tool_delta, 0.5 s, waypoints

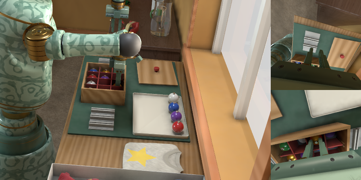R 6 933 1638, -1 100 0, 1 0 -100, 20. L -23 809 1946, 0 100 0, 100 0 1, 20. Base. Camera 1768, 5 51 86, 100 -9 0

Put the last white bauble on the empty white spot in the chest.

R504501473500501501500 L500500500500500499500 B500499500
